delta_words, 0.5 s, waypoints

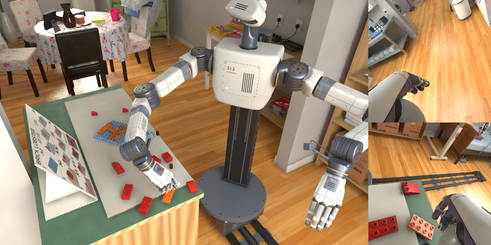R -87 830 734, -7 99 16, 94 11 -31, 27, tips 16 18 107, 16 76 107, 7 43 74, -10 40 66, -22 40 60. L 416 762 569, 0 100 0, 58 0 82, 96, tips 15 12 123, 21 -106 124, 4 -106 125, -13 -107 122, -28 -104 102. Base. Camera 888, 0 58 81, 100 1 0

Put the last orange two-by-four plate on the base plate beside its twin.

R right 15 down 10 near 20 tipaway 0 open 1t500499500i500500500m500501501r500500499l500500499 L left 1 up 2 away 1 tipaway 0 B500500500
